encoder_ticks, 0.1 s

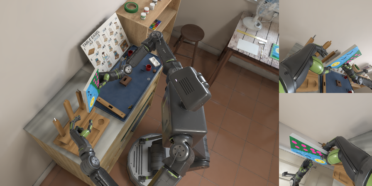R joints 88 75 -101 129 132 23 47, 479 -140 309, 27 95 13, 96 -26 -5, 8, tips 16 33 125, 25 56 126, 8 57 125, -10 43 56, -22 42 51. L joints 59 51 -47 103 115 -37 46, 508 74 327, -21 -96 -17, -98 21 -1, 43, tips 15 -18 124, 23 -76 125, 6 -76 125, -10 -40 66, -22 -39 59. Torso joints 422. Base. Camera 323 503 1276, -7 -54 -84, -100 -2 10
3045,2899,893,3513,3550,2307,2577,8,16,33,125,25,56,126,8,57,125,-10,43,56,-22,42,51,2722,2626,1518,3221,3353,1630,2577,43,15,-18,124,23,-76,125,6,-76,125,-10,-40,66,-22,-39,59,422,0,0,2048

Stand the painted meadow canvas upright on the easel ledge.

3020,2831,879,3535,3550,2414,2567,0,25,78,99,17,29,112,4,38,114,-10,43,55,-21,42,51,2720,2629,1519,3222,3353,1634,2582,43,15,-18,124,23,-75,125,6,-75,125,-10,-40,66,-21,-39,60,422,0,0,2048
